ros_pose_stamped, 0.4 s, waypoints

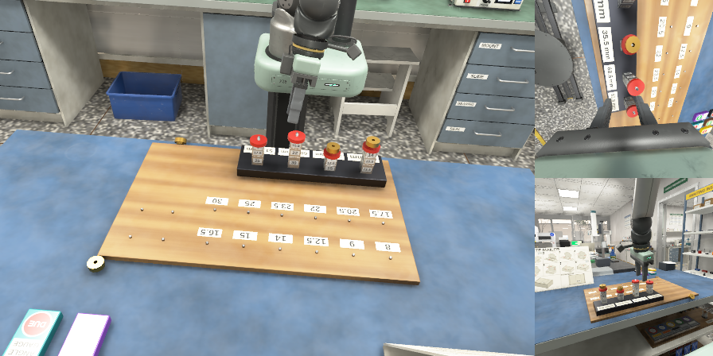R 465 2 144, 23 -14 -96, 97 3 23, 42. Base. Camera 1186 -27 579, -76 -2 -65, -6 100 5
pose: {position: {x: 0.4654, y: 0.0017, z: 0.1443}, orientation: {x: 0.695, y: 0.706, z: 0.033, w: 0.131}}
gripper: {position: 0.0420}
base: {forward: 0.0000, left: 0.0000, turn_left: 0.000}

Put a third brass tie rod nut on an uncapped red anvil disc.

pose: {position: {x: 0.4357, y: -0.0704, z: 0.1207}, orientation: {x: 0.509, y: 0.829, z: 0.037, w: 0.228}}
base: {forward: 0.0000, left: 0.0001, turn_left: 0.000}
